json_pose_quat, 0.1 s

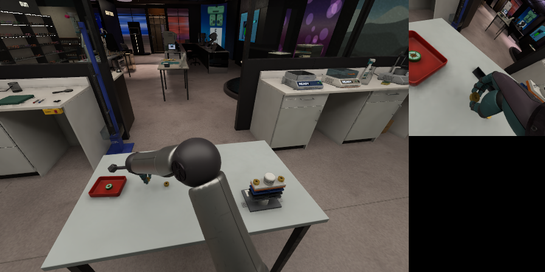R 636 258 61, 0 0 -100, 100 -10 0, 17, tips 15 31 124, 24 64 125, 5 62 125, -10 42 57, -22 42 51. Base. Camera 29 132 672, 81 -22 -54, -26 -97 0
{"arm": {"position": [0.636, 0.258, 0.061], "rotation": [0.001, 0.741, 0.671, 0.003], "gripper": 0.017, "thumb": [0.015, 0.031, 0.124], "index": [0.024, 0.064, 0.125], "middle": [0.005, 0.062, 0.125], "ring": [-0.010, 0.042, 0.057], "little": [-0.022, 0.042, 0.051]}, "base": [0.000, 0.000, 0.000]}

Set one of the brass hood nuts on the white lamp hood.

{"arm": {"position": [0.635, 0.258, 0.120], "rotation": [0.000, 0.741, 0.671, 0.002], "gripper": 0.002, "thumb": [0.017, 0.055, 0.115], "index": [0.022, 0.051, 0.121], "middle": [0.005, 0.050, 0.119], "little": [-0.021, 0.041, 0.051]}}
